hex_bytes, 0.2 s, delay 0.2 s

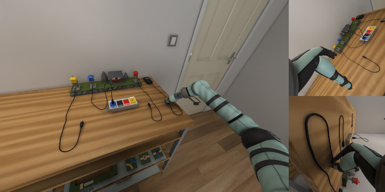R 175 393 487, -25 77 59, -91 1 -40, 0, tips 13 31 104, 13 49 106, 6 36 55. L -349 96 163, 0 100 0, 10 0 -100, 81, tips 13 10 103, 18 -89 104, 3 -90 105. Base. Camera 407, 4 59 80, 100 -6 0

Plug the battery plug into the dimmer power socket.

7918CE6F17C8917956FFF7F378A8407E887384080180E7FD7FD8087FE800800800000800800800800800800800800800800800800
